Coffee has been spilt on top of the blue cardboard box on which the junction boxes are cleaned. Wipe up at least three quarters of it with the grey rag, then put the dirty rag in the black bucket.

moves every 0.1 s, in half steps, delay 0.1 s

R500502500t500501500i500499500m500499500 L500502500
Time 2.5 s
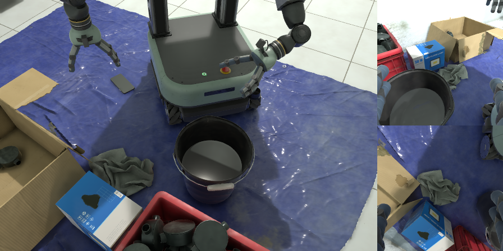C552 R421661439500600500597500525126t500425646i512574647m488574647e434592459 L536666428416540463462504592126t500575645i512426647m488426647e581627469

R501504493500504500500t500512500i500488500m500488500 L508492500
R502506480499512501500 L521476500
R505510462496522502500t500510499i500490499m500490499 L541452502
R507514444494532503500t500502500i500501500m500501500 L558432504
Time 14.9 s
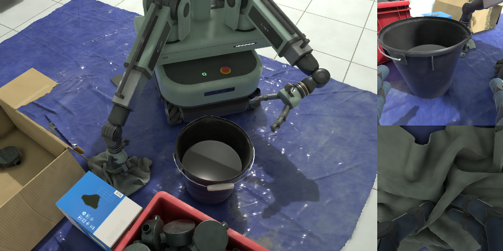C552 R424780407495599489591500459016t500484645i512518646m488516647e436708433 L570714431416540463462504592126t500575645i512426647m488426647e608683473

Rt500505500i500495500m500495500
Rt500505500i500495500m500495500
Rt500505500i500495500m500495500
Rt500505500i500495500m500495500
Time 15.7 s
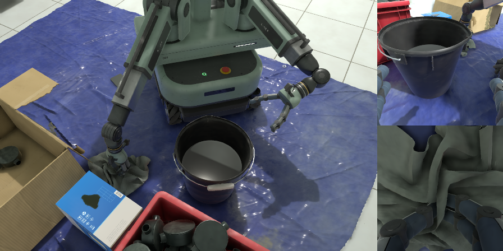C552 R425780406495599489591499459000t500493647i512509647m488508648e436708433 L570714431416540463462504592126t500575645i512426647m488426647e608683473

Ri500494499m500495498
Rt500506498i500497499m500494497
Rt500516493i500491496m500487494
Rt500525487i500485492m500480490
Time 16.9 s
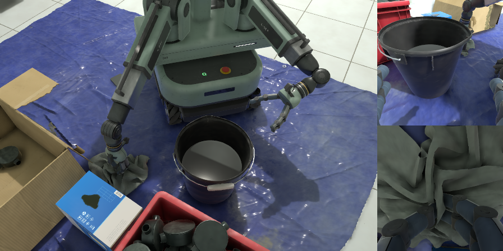C552 R424775406495599487591500459000t500495646i512506647m488505648e437705434 L570714431416540463462504592126t500575645i512426647m488426647e608683473

R504380484490498505500
R502374483490498505500
R502372483489498503500
R502372483487498505500
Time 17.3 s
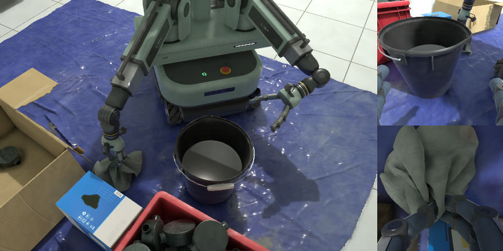C552 R425753403492598481592500460000t500495646i512506647m488505648e439689436 L570714431416540463462504592126t500575645i512426647m488426647e608683473

R502372483487498505500
R502374483489498506500
R502374480489498506500
R503374476487498505500
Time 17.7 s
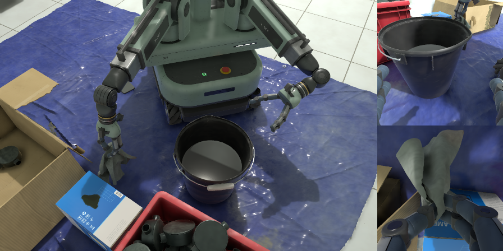C552 R425730400489596474592500461000t500495646i512506647m488505648e441671438 L570714431416540463462504592126t500575645i512426647m488426647e608683473

R503376470487498505500
R504380460486498506500
R505388447485498508500
R507396433482498508500
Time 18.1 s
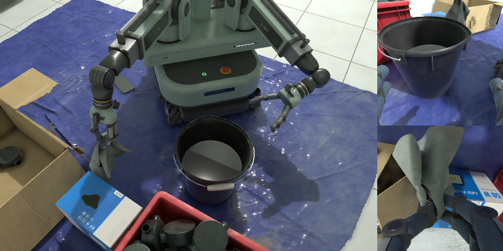C552 R425707394486593466593500462000t500495646i512506647m488505648e443654438 L570714431416540463462504592126t500575645i512426647m488426647e608683473

R508412415482498508500
R510430398480498507500
R509458384480496507500
R510482376480496507500
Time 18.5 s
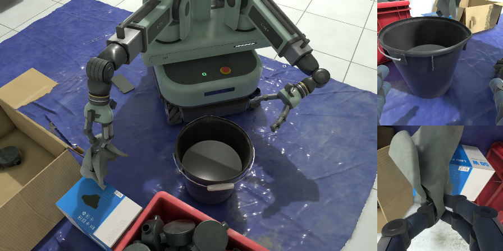C552 R427691378483588456593500463000t500495646i512506647m488504648e445643429 L570714431416540463462504592126t500575645i512426647m488426647e608683473

R510508374482498508500
R510528376482498508500
R509558392483498506500
R507584412486498503500
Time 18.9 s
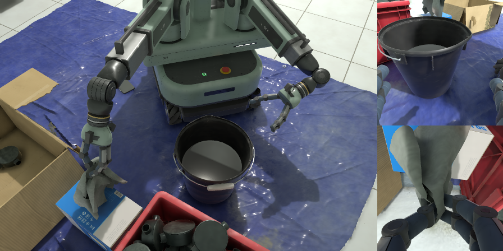C552 R428693355480582447594500465000t500495646i512506647m488504647e447644413 L570714431416540463462504592126t500575645i512426647m488426647e608683473

R505610445492498503500
R502624474
R500620494
R500608500
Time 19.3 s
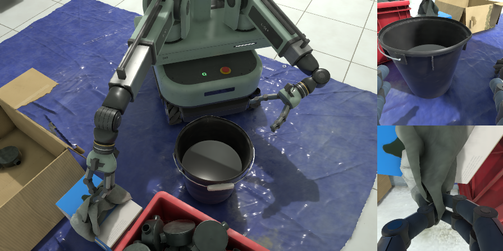C552 R429711345479579443594501466000t500495646i512506647m488504647e448660404 L570714431416540463462504592126t500575645i512426647m488426647e608683473

R501586501
R501566501
R501538501
R499518501
